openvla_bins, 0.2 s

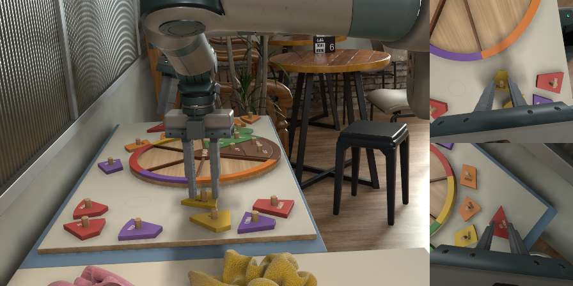R -157 -98 1640, -19 97 13, -53 -21 82, 36. L -22 97 1067, 6 96 29, 98 0 -21, 35. Base. Camera 1198, -6 -96 -29

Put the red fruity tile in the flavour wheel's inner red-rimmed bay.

128 136 130 129 128 128 71 128 128 128 128 128 128 71 128 128 128
